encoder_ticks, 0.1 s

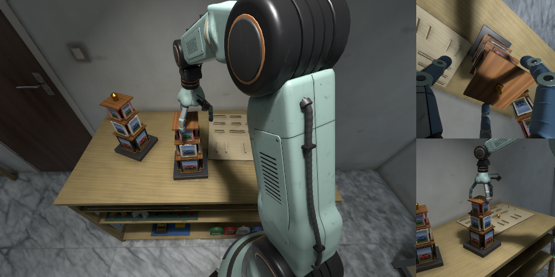R joints 9 18 94 2 62 -70, 497 -72 317, 3 1 -100, 49 87 2, 129, tips 0 -72 147, 63 37 147, -63 36 147. Torso joints 312. Base. Head -34 47. Camera 35 166 764, 56 -38 -74, -56 -83 0
2149,2255,3115,2071,2751,1247,129,0,-72,147,63,37,147,-63,36,147,312,0,0,2048,1661,2586

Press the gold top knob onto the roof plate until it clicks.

2149,2249,3106,2070,2766,1247,129,0,-71,147,63,36,146,-63,37,147,312,0,0,2048,1662,2586
